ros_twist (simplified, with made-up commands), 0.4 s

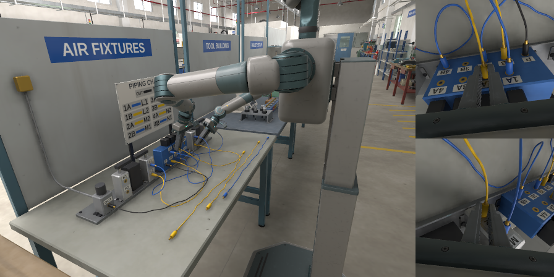R 691 -226 877, 36 64 -68, 0 73 68, 13. L 693 -4 935, 32 0 -95, 2 100 0, 13. Base. Camera -48 1017 1448, 44 -83 -35, -89 -45 -5

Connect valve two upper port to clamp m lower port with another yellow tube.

right_twist: {linear: {x: -0.001, y: 0.001, z: 0.001}, angular: {x: 0.00, y: 0.01, z: 0.00}}
right_gripper: {position: 0.028}
left_twist: {linear: {x: -0.003, y: 0.001, z: 0.000}, angular: {x: -0.01, y: -0.01, z: 0.00}}
left_gripper: {position: 0.023}
cmd_vel: {linear: {x: -0.001, y: 0.000}, angular: {z: -0.002}}
